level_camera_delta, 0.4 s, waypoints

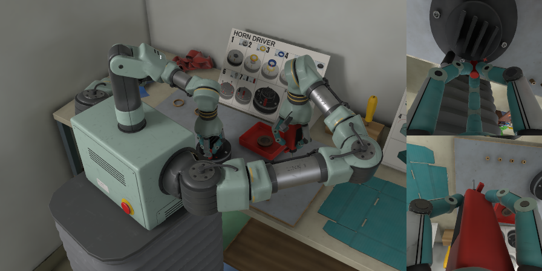R 217 933 1069, -1 100 2, -49 -2 87, 39, tips 0 -26 144, 28 11 145, -24 13 145. L -32 1095 1214, 0 100 -3, 96 1 29, 7, tips 0 11 145, 9 -6 145, -10 -6 146. Base. Camera 1986, -3 64 76, 100 5 0

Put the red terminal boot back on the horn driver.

R500499500500500500485t499522490i465484479m535484477 L500500500500500500507t500504500i504498500m496498500 B500500500
